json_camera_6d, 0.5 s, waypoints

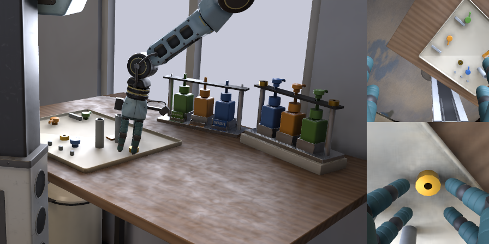R -150 61 1395, -21 94 26, 9 28 -96, 37, tips 19 -27 131, 19 26 131, -19 26 131, -19 -26 131. L -473 -443 1531, -6 96 28, 99 8 -7, 112, tips 19 66 131, 19 -66 131, -19 -66 131, -19 66 131. Base. Camera 478, 6 -96 -28
{"right": {"position": [-0.150, 0.061, 1.395], "rotation": [0.973, 0.177, 0.145, 0.091, 0.282, -0.955], "gripper": 0.037, "thumb": [0.019, -0.027, 0.131], "index": [0.019, 0.026, 0.131], "middle": [-0.019, 0.026, 0.131], "ring": [-0.019, -0.026, 0.131]}, "left": {"position": [-0.473, -0.443, 1.531], "rotation": [0.086, -0.270, 0.959, 0.995, 0.078, -0.067], "gripper": 0.112, "thumb": [0.019, 0.066, 0.131], "index": [0.019, -0.066, 0.131], "middle": [-0.019, -0.066, 0.131], "ring": [-0.019, 0.066, 0.131]}, "base": [0.000, 0.000, 0.000]}

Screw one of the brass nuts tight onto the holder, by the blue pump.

{"right": {"position": [-0.151, 0.061, 1.395], "rotation": [0.973, 0.177, 0.145, 0.091, 0.282, -0.955], "gripper": 0.019, "thumb": [0.019, -0.018, 0.131], "index": [0.019, 0.016, 0.131], "middle": [-0.019, 0.019, 0.132], "ring": [-0.019, -0.016, 0.131]}, "left": {"position": [-0.473, -0.443, 1.531], "rotation": [0.086, -0.269, 0.959, 0.995, 0.078, -0.067], "gripper": 0.112, "thumb": [0.019, 0.066, 0.131], "index": [0.019, -0.066, 0.131], "middle": [-0.019, -0.066, 0.131], "ring": [-0.019, 0.066, 0.131]}, "base": [0.000, 0.000, 0.000]}
